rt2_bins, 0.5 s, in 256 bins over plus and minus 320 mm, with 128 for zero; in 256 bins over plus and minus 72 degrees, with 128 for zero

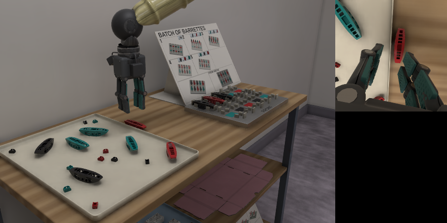R 769 -154 91, 0 0 -100, -34 -94 0, 40. Base. Camera 157 535 411, 53 -77 -35, -82 -57 -1

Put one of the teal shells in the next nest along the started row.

0 152 161 126 127 128 202 164 128 128 128
